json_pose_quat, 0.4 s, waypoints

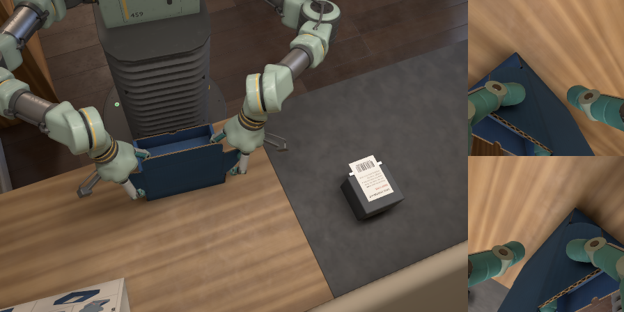R 595 -132 1030, 15 27 -95, -98 -7 -18, 45, tips 0 -30 147, 27 13 147, -26 17 147. L 595 95 1030, 15 -27 -95, 98 -7 18, 45, tips 0 30 147, 28 -14 146, -25 -18 147. Base. Camera 980 -70 2024, -36 16 -92, 26 96 6
{"right": {"position": [0.595, -0.132, 1.030], "rotation": [0.152, -0.731, 0.664, 0.035], "gripper": 0.045, "thumb": [0.000, -0.030, 0.147], "index": [0.027, 0.013, 0.147], "middle": [-0.026, 0.017, 0.147]}, "left": {"position": [0.595, 0.095, 1.030], "rotation": [0.153, 0.730, 0.665, -0.035], "gripper": 0.045, "thumb": [0.000, 0.030, 0.147], "index": [0.028, -0.014, 0.146], "middle": [-0.025, -0.018, 0.147]}, "base": [0.000, 0.000, 0.000]}

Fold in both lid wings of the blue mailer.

{"right": {"position": [0.581, -0.129, 1.031], "rotation": [0.181, -0.530, 0.823, 0.100], "index": [0.026, 0.017, 0.147], "middle": [-0.027, 0.015, 0.146]}, "left": {"position": [0.582, 0.093, 1.032], "rotation": [0.182, 0.527, 0.824, -0.101], "gripper": 0.044, "index": [0.025, -0.015, 0.146], "middle": [-0.026, -0.014, 0.147]}}
